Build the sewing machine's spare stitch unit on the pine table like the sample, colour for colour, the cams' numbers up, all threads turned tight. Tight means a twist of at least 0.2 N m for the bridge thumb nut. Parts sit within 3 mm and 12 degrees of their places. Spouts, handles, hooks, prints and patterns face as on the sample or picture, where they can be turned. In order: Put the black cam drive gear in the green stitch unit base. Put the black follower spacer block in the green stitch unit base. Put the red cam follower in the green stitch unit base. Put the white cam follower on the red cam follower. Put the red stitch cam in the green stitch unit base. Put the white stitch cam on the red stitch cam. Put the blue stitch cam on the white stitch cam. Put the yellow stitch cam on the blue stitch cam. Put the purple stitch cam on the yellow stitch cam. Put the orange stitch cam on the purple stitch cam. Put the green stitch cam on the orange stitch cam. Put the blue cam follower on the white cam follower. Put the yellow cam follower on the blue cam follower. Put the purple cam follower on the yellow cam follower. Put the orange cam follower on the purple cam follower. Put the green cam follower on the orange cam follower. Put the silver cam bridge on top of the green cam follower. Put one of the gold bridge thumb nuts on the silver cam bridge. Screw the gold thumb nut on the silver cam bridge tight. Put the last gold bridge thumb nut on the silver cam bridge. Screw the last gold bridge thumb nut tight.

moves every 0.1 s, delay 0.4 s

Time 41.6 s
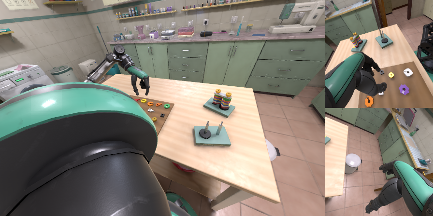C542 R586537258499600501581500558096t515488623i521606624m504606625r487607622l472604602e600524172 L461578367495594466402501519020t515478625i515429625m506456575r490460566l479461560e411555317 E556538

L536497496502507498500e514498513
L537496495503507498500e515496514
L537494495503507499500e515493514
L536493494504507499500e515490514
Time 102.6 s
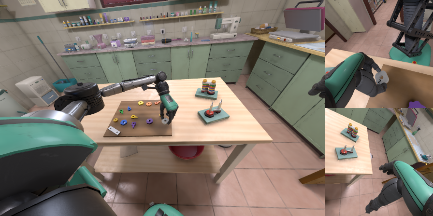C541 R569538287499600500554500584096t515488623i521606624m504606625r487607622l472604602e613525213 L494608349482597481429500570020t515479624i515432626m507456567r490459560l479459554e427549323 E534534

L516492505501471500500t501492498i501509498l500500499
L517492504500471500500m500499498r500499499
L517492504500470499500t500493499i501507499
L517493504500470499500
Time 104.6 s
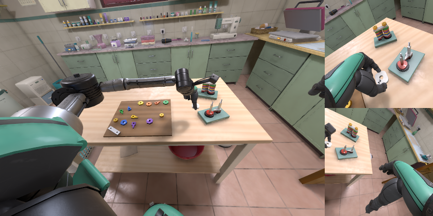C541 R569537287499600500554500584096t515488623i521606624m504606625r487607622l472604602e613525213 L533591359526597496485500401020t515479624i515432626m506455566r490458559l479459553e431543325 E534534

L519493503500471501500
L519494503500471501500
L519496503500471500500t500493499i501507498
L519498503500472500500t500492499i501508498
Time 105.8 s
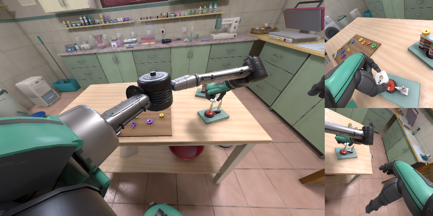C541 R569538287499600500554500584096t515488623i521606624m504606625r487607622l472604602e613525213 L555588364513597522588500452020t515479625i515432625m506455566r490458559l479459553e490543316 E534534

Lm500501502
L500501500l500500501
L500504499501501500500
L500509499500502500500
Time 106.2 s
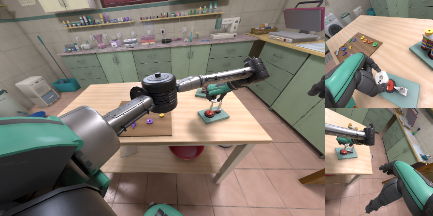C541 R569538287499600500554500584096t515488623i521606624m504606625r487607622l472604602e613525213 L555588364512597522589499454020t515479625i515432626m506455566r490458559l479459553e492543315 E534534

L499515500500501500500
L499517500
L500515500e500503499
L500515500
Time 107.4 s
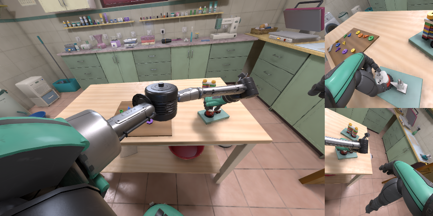C541 R569538287499600500554500584096t515488623i521606624m504606625r487607622l472604602e613525213 L555606364512597522588500453020t515479625i515432626m506457568r490459560l478459554e493550313 E534534

Lt500502500i500499500
Lt500502500i500498500
Lt500503500i500497500
Lt500504500i500492500m500500502r500500502l500500502
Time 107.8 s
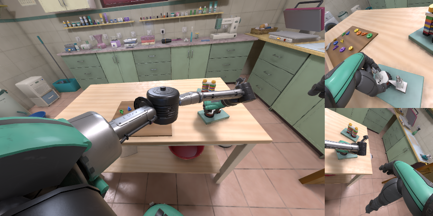C541 R569538287499600500554500584096t515488623i521606624m504606625r487607622l472604602e613525213 L555609364512597522588500453021t515480625i515431626m506457568r490459560l478459554e493552312 E534534

Lt500502500i500494500m500501503r500500503l500502503
Lm500500505r500500503l500501504
Lt500499500m500500504l501501503
Lr500500502
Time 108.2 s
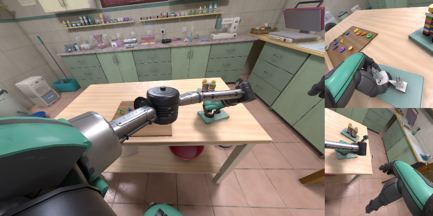C541 R569538287499600500554500584096t515488623i521606624m504606625r487607622l472604602e613525213 L556609364512597522588500453025t515483625i515428626m506456568r490459560l478459554e493552312 E534534

Lm500500502
Lr500500502l500500501
hold
Lr500501501
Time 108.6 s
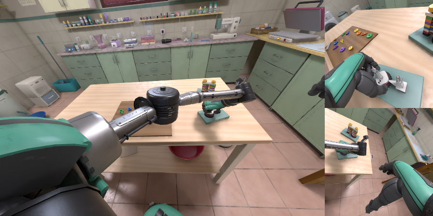C541 R569538287499600500554500584096t515488623i521606624m504606625r487607622l472604602e613525213 L556609364512597522588500453029t515484625i515423626m506457573r490459564l479461559e493552312 E534534

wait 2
L499485499
L499469499
L495455500500501500500
L489451500500502500500t500502500i500499500e481478516
L471466499500505500500t500503500i500497500e461485525
L454487498499509500500
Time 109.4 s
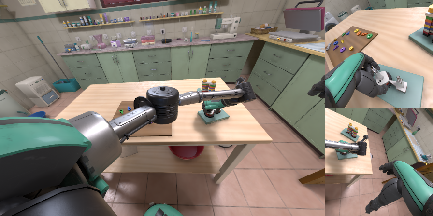C541 R569538287499600500554500584096t515488623i521606624m504606625r487607622l472604602e613525213 L555607364512597522588500453028t515483625i515423626m506457574r491460566l479461560e493551313 E534534

L442502497499511500500
L438508497500512500500
L436512496500512501500e425503509
L436513496499512501500e425499501
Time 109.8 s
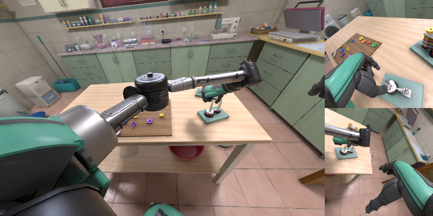C541 R569538287499600500554500584096t515488623i521606624m504606625r487607622l472604602e613525213 L550590364513596523586500449030t515485625i515422626m506457574r491460566l479461560e483544320 E534534

L436513496499512501500e425498493
L436512496499512501500e427496485
L437512496499512500500
L437512496499512500500
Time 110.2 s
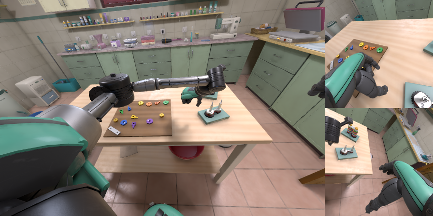C541 R569538287499600500554500584096t515488623i521606624m504606625r487607622l472604602e613525213 L525592362517596521576500435033t515486625i515420626m506457574r491460566l479461560e452546327 E534534

L437512497500512500500
L437511497500512500500
L436511496500511501500
L436511496500511501500
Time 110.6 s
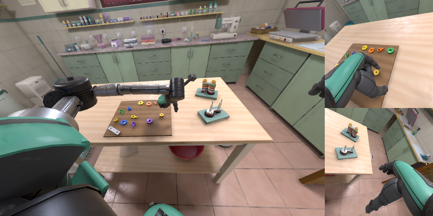C541 R569537287499600500554500584096t515488623i521606624m504606625r487607622l472604602e613525213 L498597360520596517563500423033t515486625i515420626m506457574r491460566l479461560e420544321 E534534

L437511497500512500500
L437511497500512500500e470477440
L438511497500511500500e479480445
L441510497500511499500e488481454
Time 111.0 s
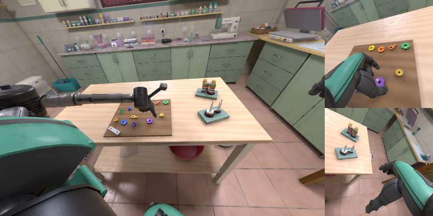C541 R569537287499600500554500584096t515488623i521606624m504606625r487607622l472604602e613525213 L471602358522597513548500412033t515486625i515420626m506457574r491460566l479461560e394538301 E534534

L449510497500510500500e494482466
L459506499500508500500e498485478
L475504500500505500500e499490488
L490501500
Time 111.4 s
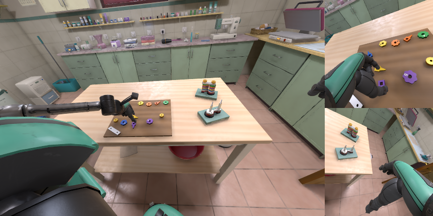C541 R569538287499600500554500584096t515488623i521606624m504606625r487607622l472604602e613525213 L444607357524597509532501405033t515486625i515420626m506457574r491460566l479461560e381529276 E534534

hold
hold
L503506505
L505512508
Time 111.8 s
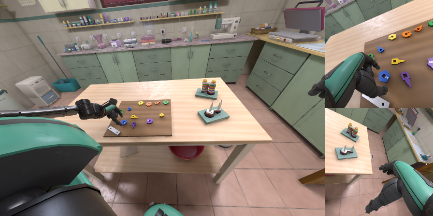C541 R569538287499600500554500584096t515488623i521606624m504606625r487607622l472604602e613525213 L426610355525597506521501402033t515486625i515420626m506457574r491460566l479461560e379522265 E534534

L504515507
L502515504
L501510502
L500506500
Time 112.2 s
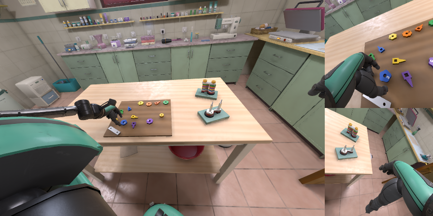C541 R569538287499600500554500584096t515488623i521606624m504606625r487607622l472604602e613525213 L426611356525597506520501402033t515486625i515420626m506457574r491460566l479461560e379523266 E534534

hold
hold
hold
Lt500494500i500506500
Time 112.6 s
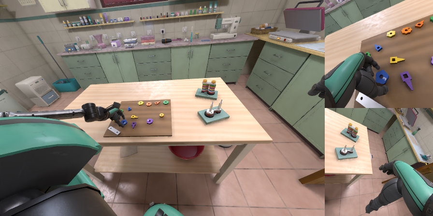C541 R569538287499600500554500584096t515488623i521606624m504606625r487607622l472604602e613525213 L427617358525597506520500402033t515486625i515420626m506457574r491460566l479461560e380526271 E534534

hold
hold
Lt499495499i500508499
Lt499495499i500508499
Li500507500
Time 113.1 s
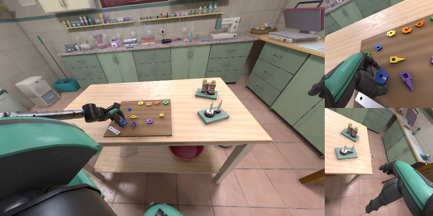C541 R569538287499600500554500584096t515488623i521606624m504606625r487607622l472604602e613525213 L427617358525597506520501402032t515486625i515421626m506457574r491460566l479461560e380527271 E534534

Lt500499500i500502500
Lt501494499i501506498m500500498r500500499l500500498
Li501506498m500500497r500500497
Lt501492499i501507498m500500497l501500497
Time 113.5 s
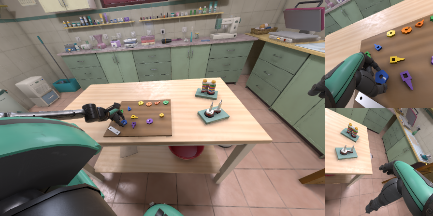C541 R569538287499600500554500584096t515488623i521606624m504606625r487607622l472604602e613525213 L427617358525597506520500402023t515481624i515429626m506457574r491460566l479461560e380527271 E534534

Lt500493499i500507499m500500497r500500497
Lm500500497r500500497l501499497
Lm500500497
L502493500
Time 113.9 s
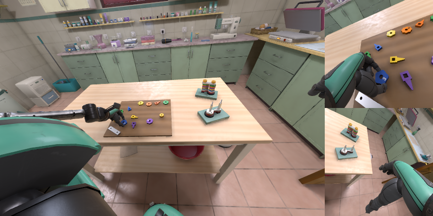C541 R569538287499600500554500584096t515488623i521606624m504606625r487607622l472604602e613525213 L427618358525597506520501402022t515480624i515430625m506457573r491460564l479461558e380527271 E534534

L506480500500501500500m500500497r499499498l500499498
L519474501500502500500t501494499i501504499m500499498
L539478502500505500500m500499499r499499499
L555483503500507500500m500500501r500499501l500500501
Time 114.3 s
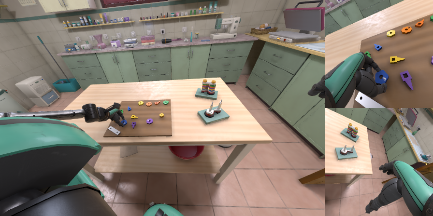C541 R569538287499600500554500584096t515488623i521606624m504606625r487607622l472604602e613525213 L427618358525597506520500402022t515480624i515430625m506457569r491460561l479460555e380527271 E534534

L562486503500507500500t500495500
L564486503500507500500
L564486503500507499500
L563486503500507499500
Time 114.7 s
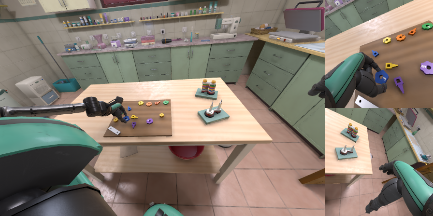C541 R569538287499600500554500584096t515488623i521606624m504606625r487607622l472604602e613525213 L436609359525597505517500401022t515480624i515430625m506456566r490459559l479459553e380525272 E534534

L562486503500507500500
L563486502501507500500
L564486502501507500500
L563486503500508500500
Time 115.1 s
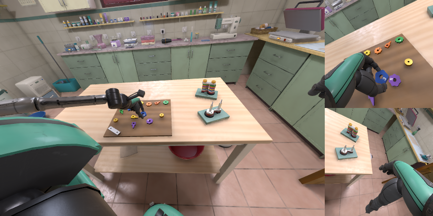C541 R569538287499600500554500584096t515488623i521606624m504606625r487607622l472604602e613525213 L463603360525597502506500400022t515480625i515429625m506457567r490458560l479459554e385531287 E534534

L563486503500508500500e544511536
L563486503500507499500e548507533
L563486502501507499500e551505529
L562487502501507500500
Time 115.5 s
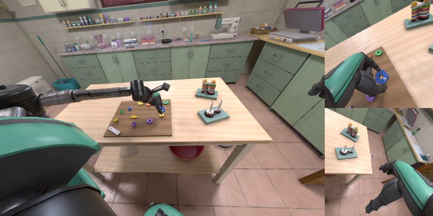C541 R569538287499600500554500584096t515488623i521606624m504606625r487607622l472604602e613525213 L490597361525597499496500400022t515480625i515429625m506457567r490458560l479459554e398540305 E534534

L563486503501507500500
L562487503500507499500t500494499i500506500
L560488502500507499500t500493499
L552494502500506499500i501507499m500499499r500500499l500500499
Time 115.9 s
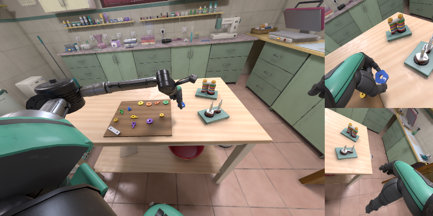C541 R569538287499600500554500584096t515488623i521606624m504606625r487607622l472604602e613525213 L517591363525597496485500401022t515480625i515429625m506457567r490458560l479459554e418544320 E534534

L540504501501504500500i501508499e537500502
L525508501501502499500i501508498m500499499r500500498
L510505501501501499500t501493499m500500499
Lt501494499i501506499
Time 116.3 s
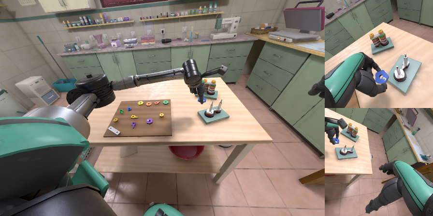C541 R569538287499600500554500584096t515488623i521606624m504606625r487607622l472604602e613525213 L544586364525597493474499403022t515480625i515429626m506457567r490458560l479459554e441545327 E534534

Lt501495499i501505499m500500501r500500501
Lt500495499l501500501
hold
Lt500494499m500500501r500500501
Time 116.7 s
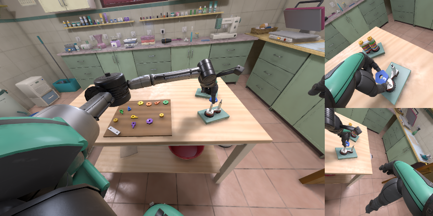C541 R569538287499600500554500584096t515488623i521606624m504606625r487607622l472604602e613525213 L556588365525597492470500405022t515480625i515430625m506456566r490458558l478459554e452545328 E534534

L500502500500502500500
L500506500500503500500
L499512500
L499517500
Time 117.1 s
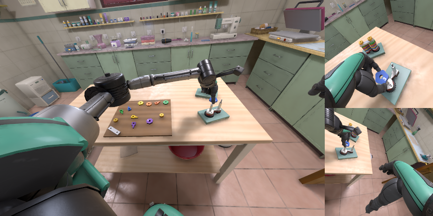C541 R569538287499600500554500584096t515488623i521606624m504606625r487607622l472604602e613525213 L556588365525597492470500405022t515480624i515430625m506456567r490458559l479459554e452545328 E534534

L500516500
L500514500
L500515500
L500520500
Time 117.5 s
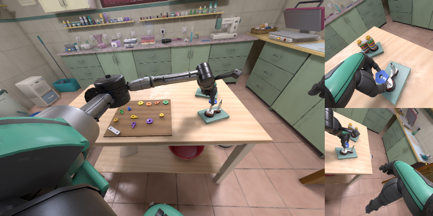C541 R569538287499600500554500584096t515488623i521606624m504606625r487607622l472604602e613525213 L556592365525597492468500405022t515480624i515430625m506456567r490459560l479459554e452547327 E534534

L500522500
L500520500
L500514500
L500507500t500496499i500504499
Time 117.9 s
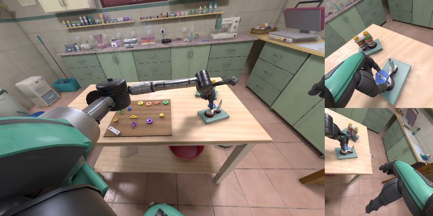C541 R569537287499600500554500584096t515488623i521606624m504606625r487607622l472604602e613525213 L556599365525597492468500405022t515480624i515430625m506456567r490459560l479459554e452550327 E534534

L500503499t500499500i500501500
Lt500501500i500499500
Lt500501500i500499500
L500499500t500502500i500498500
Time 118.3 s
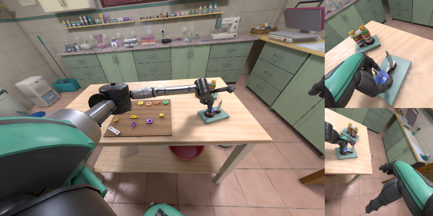C541 R569538287499600500554500584096t515488623i521606624m504606625r487607622l472604602e613525213 L556606365525597492468500405022t515480624i515430625m506456567r490459560l479459554e452553326 E534534

Lt500502500i500497500
Lt500505500i500493500m500500501r500500501l500500501
Lt500503500i500495500m500501504r500501503l500500502
Lm500501505r500502503
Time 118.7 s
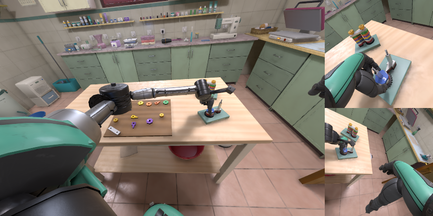C541 R569538287499600500554500584096t515488623i521606624m504606625r487607622l472604602e613525213 L556607365525597492468500405025t515482624i515428626m506456567r490459560l479459554e452554326 E534534

Lm500500505r500501503l500500502
Lm500500503
Lt500499500r500500502l500500502
Lr500500502
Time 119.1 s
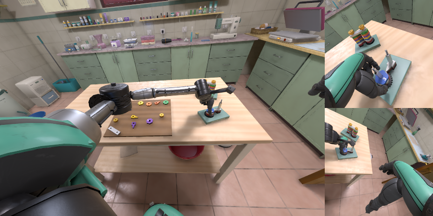C541 R569538287499600500554500584096t515488623i521606624m504606625r487607622l472604602e613525213 L556607365525597492468500405031t515485624i515422626m506456570r490459562l479459556e452554326 E534534

Ll500501501
Ll500501501
L499497500e500495501
L499486500
L498473501
L487469505499502500500
